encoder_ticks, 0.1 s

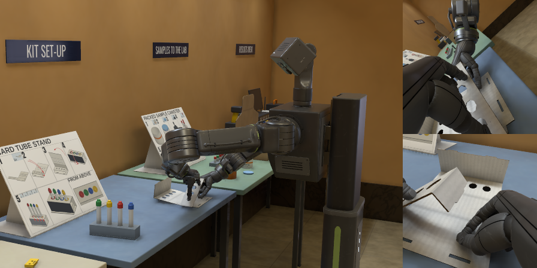R joints 60 55 -93 124 17 -41 109, 449 -72 11, 1 59 -80, 100 -1 1, 0, tips 17 34 103, 14 43 103, 6 37 57, -8 34 51, -18 34 46. L joints 88 46 -112 109 138 -24 -68, 431 31 61, 0 -34 -94, -2 94 -34, 61, tips 13 11 103, 13 -89 104, 5 -37 62, -8 -34 55, -18 -33 50. Torso joints 663. Base. Camera -375 1854 605, 39 -91 -16, -92 -40 2
2731,2677,990,3459,2247,1582,3288,0,17,34,103,14,43,103,6,37,57,-8,34,51,-18,34,46,3055,2576,769,3292,3619,1774,1269,61,13,11,103,13,-89,104,5,-37,62,-8,-34,55,-18,-33,50,663,0,0,2048

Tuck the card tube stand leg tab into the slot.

2720,2670,987,3447,2236,1584,3291,0,13,34,104,13,46,104,6,37,59,-8,34,53,-18,34,47,3034,2563,778,3281,3604,1783,1274,61,13,10,103,13,-88,104,6,-37,62,-8,-34,56,-18,-33,49,665,0,0,2048
